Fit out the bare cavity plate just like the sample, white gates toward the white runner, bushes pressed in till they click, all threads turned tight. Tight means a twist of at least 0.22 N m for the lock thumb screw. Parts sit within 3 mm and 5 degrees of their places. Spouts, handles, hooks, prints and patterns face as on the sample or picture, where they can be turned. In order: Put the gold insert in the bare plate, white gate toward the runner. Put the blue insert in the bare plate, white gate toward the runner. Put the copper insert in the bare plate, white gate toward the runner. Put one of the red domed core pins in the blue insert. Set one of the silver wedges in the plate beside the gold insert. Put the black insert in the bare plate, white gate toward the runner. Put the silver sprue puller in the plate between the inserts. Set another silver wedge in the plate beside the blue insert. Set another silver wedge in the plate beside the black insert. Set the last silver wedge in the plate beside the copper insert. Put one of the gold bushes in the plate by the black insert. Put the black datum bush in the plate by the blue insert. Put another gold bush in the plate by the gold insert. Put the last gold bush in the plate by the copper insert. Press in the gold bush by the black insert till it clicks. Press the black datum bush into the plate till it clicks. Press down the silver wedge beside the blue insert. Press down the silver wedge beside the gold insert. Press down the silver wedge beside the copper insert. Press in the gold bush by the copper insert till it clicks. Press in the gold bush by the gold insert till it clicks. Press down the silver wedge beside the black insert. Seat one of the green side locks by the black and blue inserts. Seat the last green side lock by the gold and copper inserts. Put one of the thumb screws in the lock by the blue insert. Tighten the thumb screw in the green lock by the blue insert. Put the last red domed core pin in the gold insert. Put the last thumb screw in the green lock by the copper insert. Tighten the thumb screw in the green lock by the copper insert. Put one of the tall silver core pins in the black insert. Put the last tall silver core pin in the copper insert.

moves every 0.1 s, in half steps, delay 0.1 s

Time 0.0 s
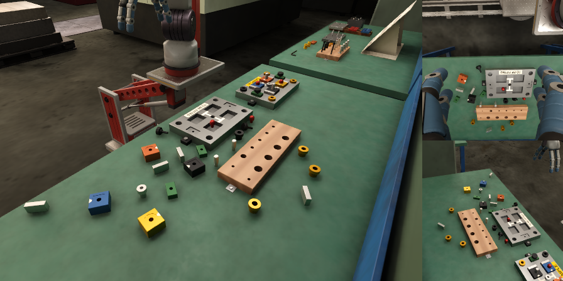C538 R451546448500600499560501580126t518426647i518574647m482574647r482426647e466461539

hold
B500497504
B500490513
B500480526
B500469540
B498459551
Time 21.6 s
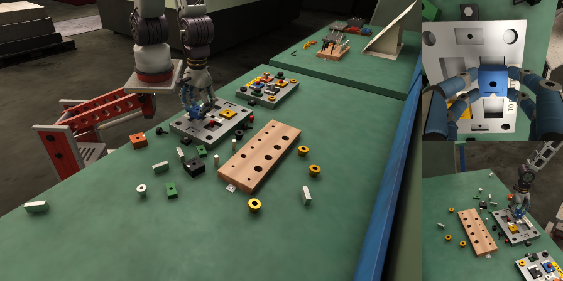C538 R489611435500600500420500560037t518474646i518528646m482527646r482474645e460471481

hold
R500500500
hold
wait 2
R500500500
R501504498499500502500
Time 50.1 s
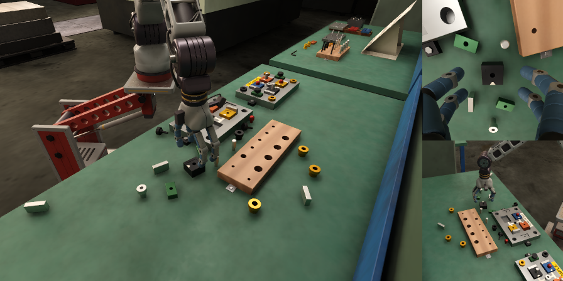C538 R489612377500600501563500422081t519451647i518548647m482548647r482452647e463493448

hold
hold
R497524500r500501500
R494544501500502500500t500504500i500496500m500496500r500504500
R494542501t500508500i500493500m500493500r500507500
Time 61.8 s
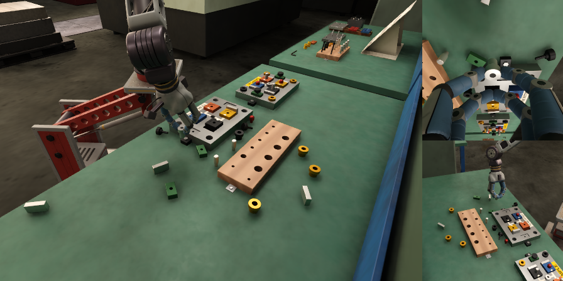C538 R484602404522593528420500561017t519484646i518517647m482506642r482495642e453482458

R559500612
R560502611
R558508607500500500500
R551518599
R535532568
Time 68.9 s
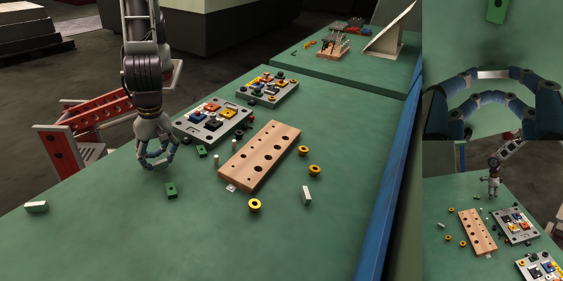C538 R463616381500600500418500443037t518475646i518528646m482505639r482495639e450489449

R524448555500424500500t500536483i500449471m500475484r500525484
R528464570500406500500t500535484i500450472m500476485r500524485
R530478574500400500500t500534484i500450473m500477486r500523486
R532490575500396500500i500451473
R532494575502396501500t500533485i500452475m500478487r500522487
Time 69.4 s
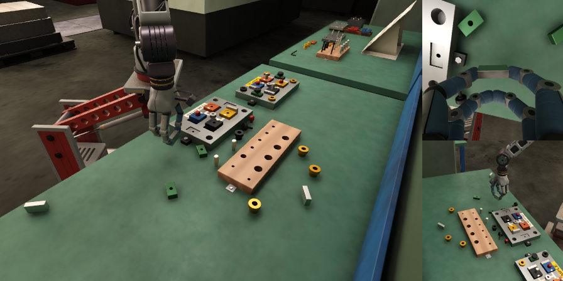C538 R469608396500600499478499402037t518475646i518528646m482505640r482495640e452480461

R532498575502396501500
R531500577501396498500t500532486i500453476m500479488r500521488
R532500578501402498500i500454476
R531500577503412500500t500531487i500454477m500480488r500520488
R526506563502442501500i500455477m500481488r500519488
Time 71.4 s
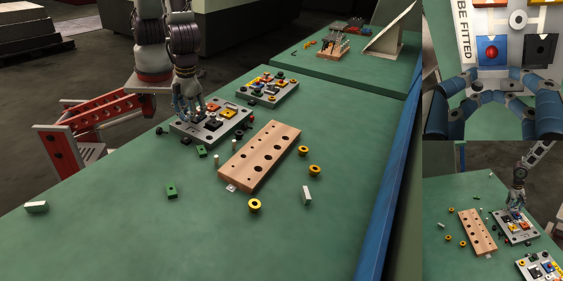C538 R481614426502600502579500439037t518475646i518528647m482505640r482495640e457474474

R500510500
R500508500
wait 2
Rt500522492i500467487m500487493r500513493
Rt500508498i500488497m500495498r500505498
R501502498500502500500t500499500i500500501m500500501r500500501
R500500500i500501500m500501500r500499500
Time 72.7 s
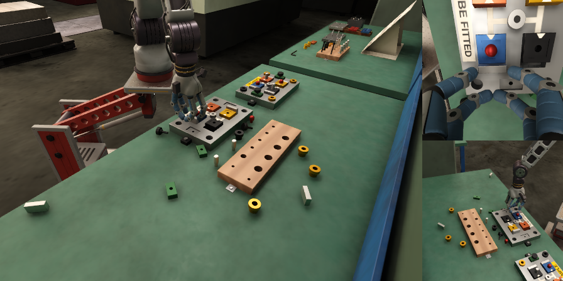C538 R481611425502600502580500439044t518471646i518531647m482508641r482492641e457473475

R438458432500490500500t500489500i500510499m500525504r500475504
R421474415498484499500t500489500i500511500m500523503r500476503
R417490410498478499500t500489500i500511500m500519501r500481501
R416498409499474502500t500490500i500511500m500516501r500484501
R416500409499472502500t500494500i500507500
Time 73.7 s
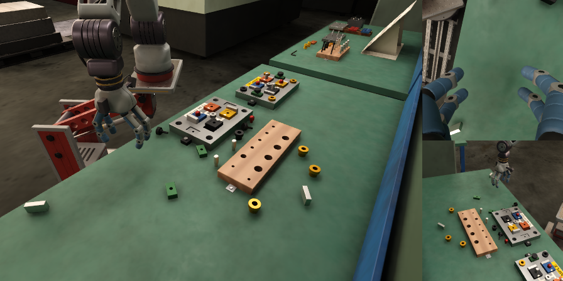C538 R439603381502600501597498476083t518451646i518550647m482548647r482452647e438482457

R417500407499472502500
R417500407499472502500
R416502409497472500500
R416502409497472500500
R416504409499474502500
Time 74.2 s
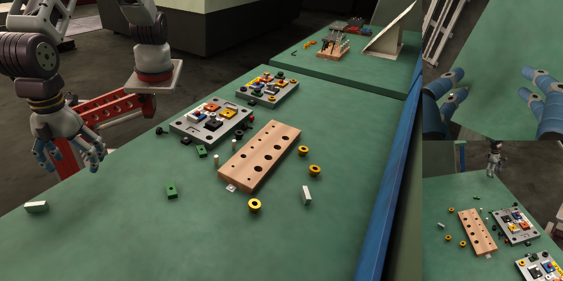C538 R414603353501600500600499505082t518451646i518549647m482548647r482452647e425500438

R422520411499480502500
R427534420499486502500
R450544446
R477544473497498500500
R494528491
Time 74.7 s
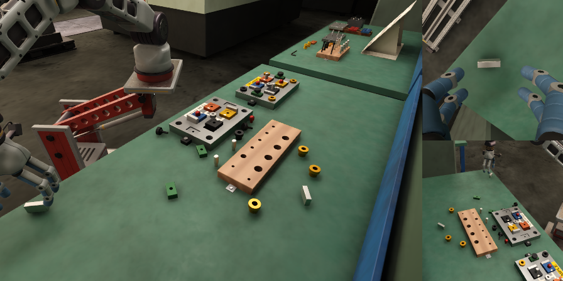C538 R399611337500600501599499516082t518451646i518549647m482548647r482452647e417521426

hold
hold
hold
R499524502t500503500i500496500m500497500r500503500
R495544504t500507500i500493500m500493500r500507500
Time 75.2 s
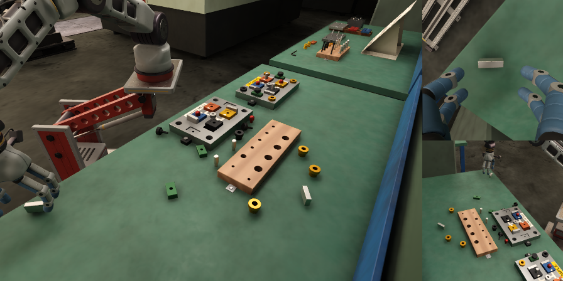C538 R399613336500600500599500516082t518451646i518549647m482548647r482452647e417523425

R496542505t500509500i500490500m500490500r500510500
R498524503499498502500t500509500i500489500m500489500r500511500
R500512500t500510500i500489500m500489500r500511500
R500504500500500500500t500510500i500488500m500489500r500511500
R500500500t500511500i500488500m500488500r500512500
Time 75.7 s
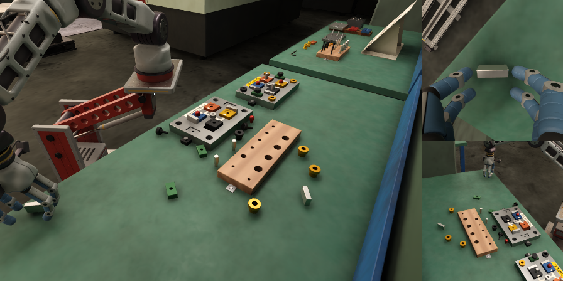C538 R398621337500600500599500517050t518467646i518533647m482532647r482467647e416526424

Rt500511500i500488500m500488500r500512500
Rt500507500i500499500m500494500r500505500
Rt500499500i500501500m500495500r500505500
Rt500516494i500474491m500479491r500521491
Rt500531486i500452476m500459477r500541477
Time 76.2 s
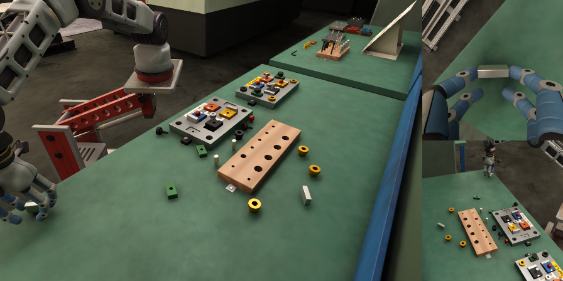C538 R398621337500600500599500517039t518473647i518528647m482517645r482482645e416526424

R500496500t500542476i500442460m500453463r500548463
R503476502t500540478i500445463m500468476r500532476
R513452509t500540479i500445465m500469479r500531479
R541442532500506500500t500538481i500446467m500471481r500529481
R569446555500512500500t500537482i500447468r500528481
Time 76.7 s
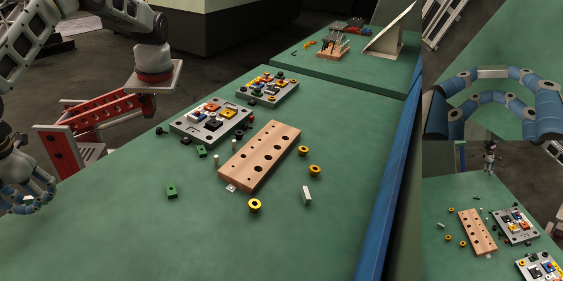C538 R400615338500600500599500516037t518475646i518527647m482505640r482495640e417522425

R588460569500516500500t500535483i500449470m500473481r500527482
R595478577502522501500t500534484i500451472m500475483r500525483
R598490579502526501500t500533485i500452474m500476485r500524485
R598496579501528498500t500532486i500453475r500523486
R597498578501528498500m500477486
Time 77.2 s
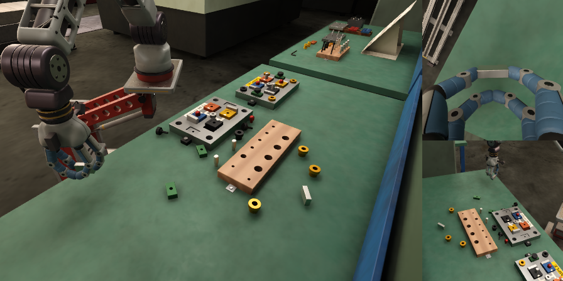C538 R424608358499600499600501497037t518475646i518527647m482505640r482495640e429499438

R597498578501528498500i500454476
R598498576502528501500m500478486r500522486
R597500578502528501500t500531487i500454477r500522487
R597500578501528498500i500455477m500478487
R597498578501528498500
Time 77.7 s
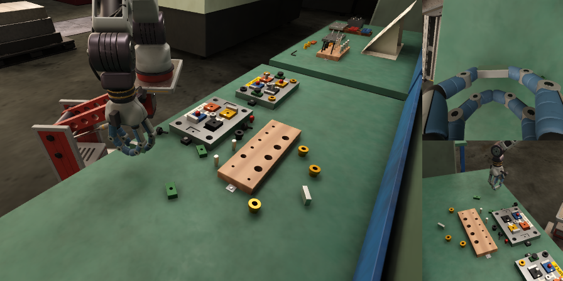C538 R451608379499600499596501471037t518474646i518527647m482505640r482495640e442486451

R598500576501528498500
R597500578500528500500t500530487i500456478m500479487r500521487
R597500578500528500500
R598498576501526498500
R596498575501520498500
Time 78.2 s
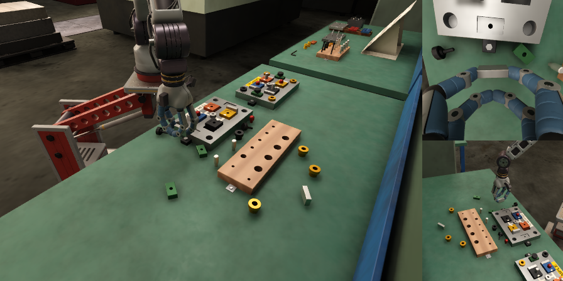C538 R477608400499600499585500447037t518474646i518527647m482505641r482495641e455479463

R590500573503514500500
R569506555
R542510533501502498500
R519508514
hold
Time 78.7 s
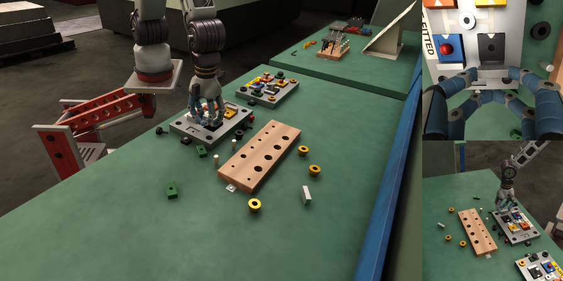C538 R496609415500600500580500440037t518474646i518527647m482505641r482495641e464477471

hold
hold
hold
R497504500499500502500
R496508499
R497510500
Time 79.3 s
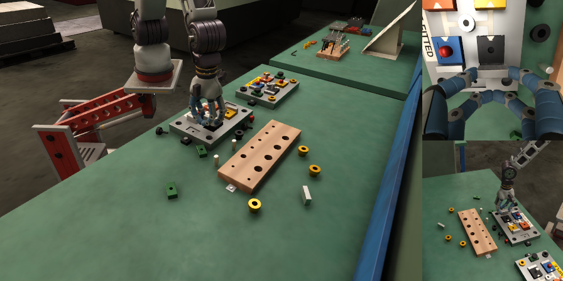C538 R496610415500600500580500440037t518474646i518527647m482505641r482495641e464477470

R498510499
R500510500
R500510500
R500512500
R500512500
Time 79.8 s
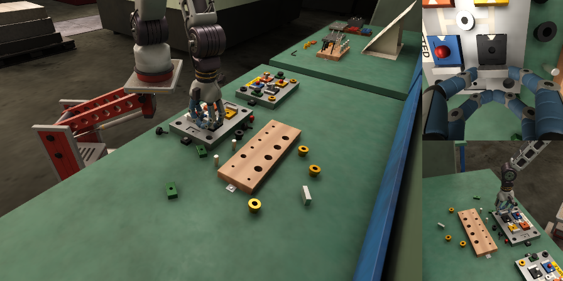C538 R495612415499600499580500440037t518474646i518527647m482505641r482495641e465478469

R500510500
R500510500
R500508500
hold
hold
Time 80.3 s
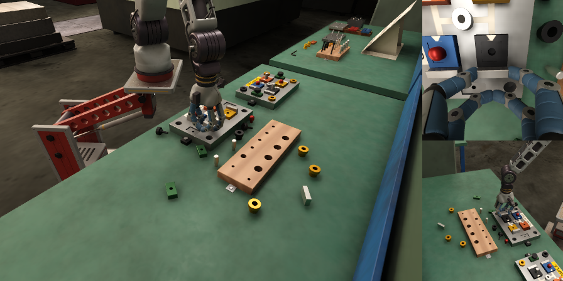C538 R495615415499600500580500440037t518474646i518527647m482505641r482495641e466480467

R500502500499500502500t500516495i500475492m500489494r500511494
Rt500501500i500499500m500499500r500501500
Rt500499500i500501500m500501500r500499500
hold
R500496500t500500499
R500486500t500499500i500500499m500501500r500499500
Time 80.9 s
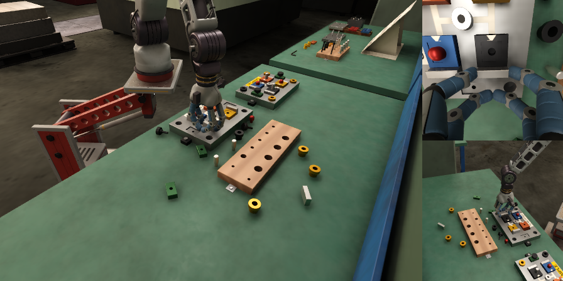C538 R495615415499600499580500440042t519472646i518530647m482507641r482493641e466480467

R502468497500498500500t500496500i500504500m500505501r500495501
R511452488500494500500t500491500i500508499m500516503r500484503
R538450466500480497500t500488500i500510500m500525504r500475504
R565458441501462496500t500488501i500510500m500526504r500474504
R575476431502442494500t500489500i500510500m500522502r500478502
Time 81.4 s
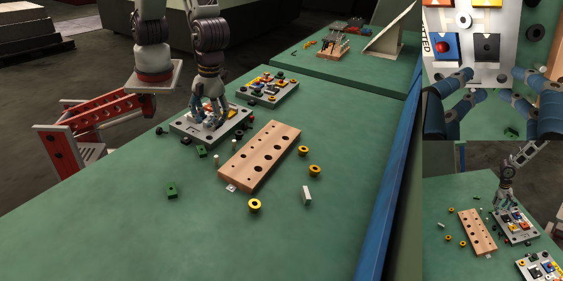C538 R499606411500600499584500445057t519463646i518536646m482521644r482479644e465478470

R576490429501428491500t500490500i500511500m500517501r500483501
R575498431500420490500t500492500m500512500r500488500
R575500431498420489500t500496500
R572500431495420486500t500499500i500501500
R572502431492420484500t500502500i500499500m500502500
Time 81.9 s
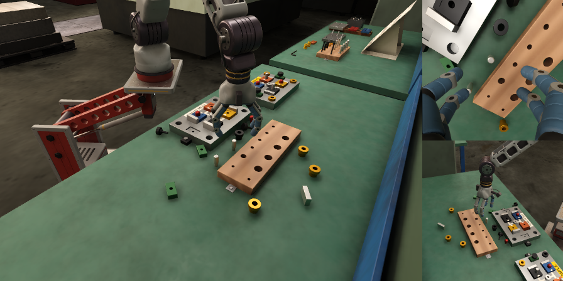C538 R520603393506600502600493507085t519449647i518550647m482547647r482453646e474488459

R572502431490420483500
R575502431489420482500t500502500
R572500431486422482500
R572500431481424481500
R574502433477424481500
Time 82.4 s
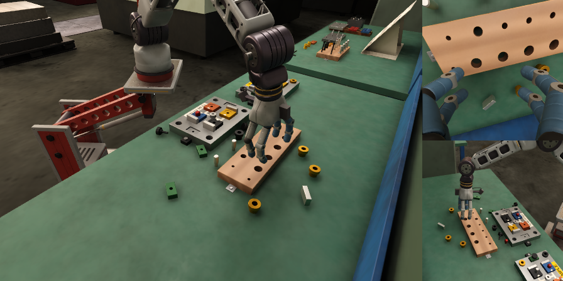C538 R542603372521598502561485578082t519451647i518549647m482548647r482452646e483508444

R575506431475428480500
R576514429476438482500
R572526431479452485500
R553540452487472491500
R526544474494490495500
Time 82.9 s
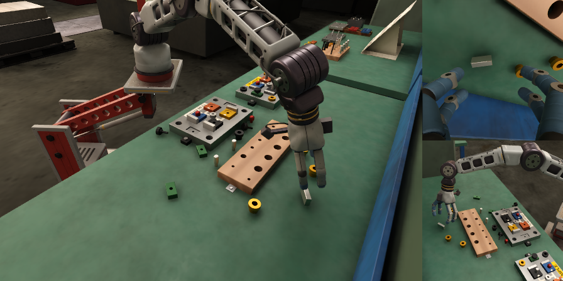C538 R560606356534594499511497599082t519451647i518549647m482548647r482452646e489530435

R510526490
R502508497
hold
hold
R500524500500498500500t500503500i500496500m500496500r500504500
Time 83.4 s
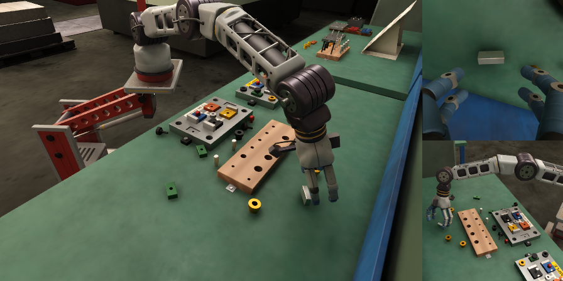C538 R563612352536593498506500600082t519451647i518549647m482548647r482452646e491539433

R500546497t500507500i500493500m500493500r500508500
R500546497500498500500t500510500i500490500m500490500r500511500
R500524497t500509500i500489500m500489500r500511500
Rt500509500i500489500m500488500r500511500
R500504500t500510500i500488500m500488500r500512500
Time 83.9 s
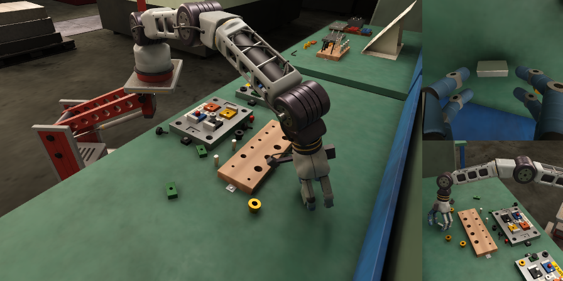C538 R563620352536593499504500600060t519462647i518538647m482537647r482464646e492544431

Rt500511500i500488500m500488500r500512500
Rt500511500i500488500m500489500r500511500
R500498500t500505500i500499500m500495500r500504500
Rt500501499i500498499
Rt500517494i500474491m500479492r500521492
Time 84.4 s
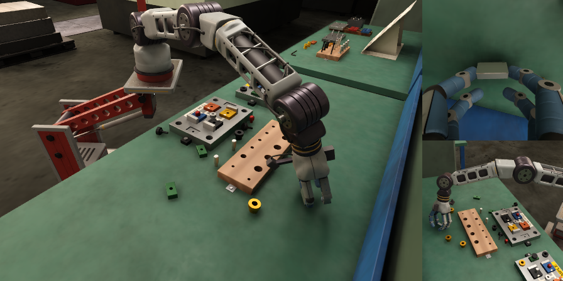C538 R563620352536593498505500600041t519472647i518529648m482523647r482478646e492544431

Rt500532486i500453476m500459477r500541477
R500496500t500543476i500443460m500451463r500548463
R498474503t500542477i500445462m500467475r500532475
R493450512500502500500i500445464m500468478r500531478
R477434538504510505500t500540479i500446466m500470479r500530480
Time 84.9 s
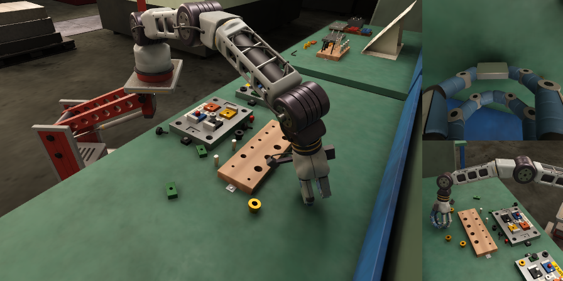C538 R563618352536593499505500600037t519474646i518527646m482505639r482496638e491542432

R462434566507520510500t500539480m500470479
R451446583513536517500t500538481i500447468m500471480r500529480
R448468591518550523500t500537482i500448469m500472481r500528481
R447482593518558526500i500449471m500473482r500527482
R447488590514564528500t500536483i500450472m500474483r500526483
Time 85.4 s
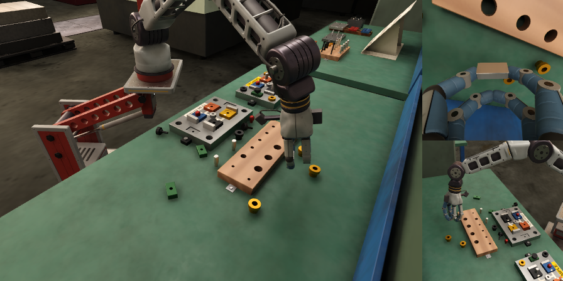C538 R553604369525597499530493595037t519474646i518527646m482505640r482495640e487512444

R447496590510566527500i500451472
R448500591506568526500t499535484i500451473m500475484r500525484
R448500591500568524500i500452473
R448500591495568524500
R447500590489568522500t500534485i500452474m500476484r500524485
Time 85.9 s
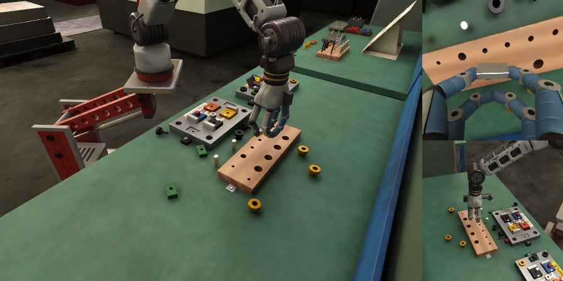C538 R538603394502600497580500559037t518474646i518527646m482505640r482495640e485494460

R448500591486570519500
R448500591481568516500
R447500590477568511500
R447500590474568506500
R446498592472566502500
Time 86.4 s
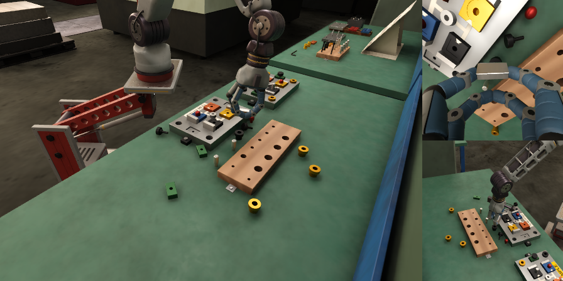C538 R524603418483598487599517499037t518474646i518527646m482505640r482495640e482481477

R446500594471562496500
R443500595470556490500
R442502596477544488500
R444506593485532489500
R458520568492518494500
